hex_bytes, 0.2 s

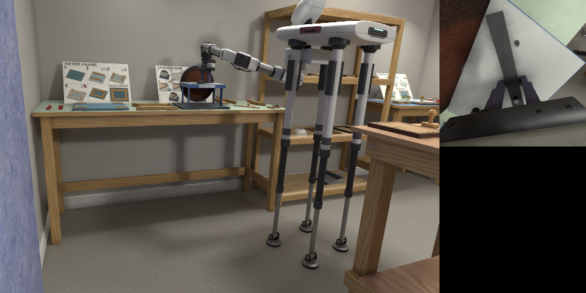R -90 114 2228, 1 100 1, 93 0 -38, 36. Base. Camera 1111, 1 25 97, 100 -5 0

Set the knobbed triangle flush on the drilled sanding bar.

80780C727800800800AD0800800800
